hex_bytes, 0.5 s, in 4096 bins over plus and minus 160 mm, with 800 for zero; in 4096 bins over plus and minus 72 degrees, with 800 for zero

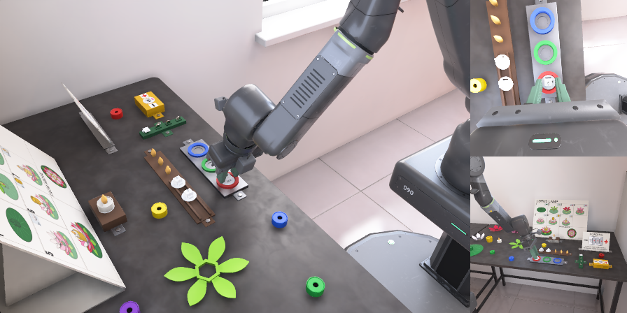R -15 636 681, -19 94 28, 83 0 56, 26. Camera 668, 0 65 76, 100 0 0

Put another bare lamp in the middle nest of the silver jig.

87D4FB68684980174CBCF
